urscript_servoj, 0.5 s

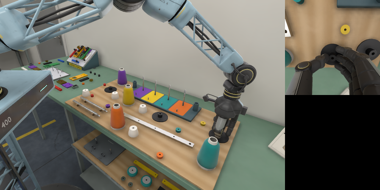R joints -17 64 -17 67 19 52 -51, 898 118 38, 1 -1 -100, 67 74 0, 19, tips 0 -22 176, 30 18 178, 0 20 178, -30 18 178. Torso joints 593. Base. Camera 531 -416 526, 3 87 -49, 100 -3 2
servoj([-0.3034, 1.1105, -0.3034, 1.1730, 0.3368, 0.8992, -0.8821])
rq_move(222)
set_thumb([0.000, -0.022, 0.176])
set_index([0.030, 0.018, 0.178])
set_middle([0.000, 0.020, 0.178])
set_ring([-0.030, 0.018, 0.178])
set_torso([0.593])
set_base([0.000, 0.000, 0.0000])

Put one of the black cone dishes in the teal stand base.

rq_move(217)
set_thumb([0.000, -0.024, 0.175])
set_index([0.030, 0.011, 0.178])
set_middle([0.000, 0.022, 0.178])
set_ring([-0.030, 0.011, 0.178])
set_base([0.000, 0.000, -0.0002])
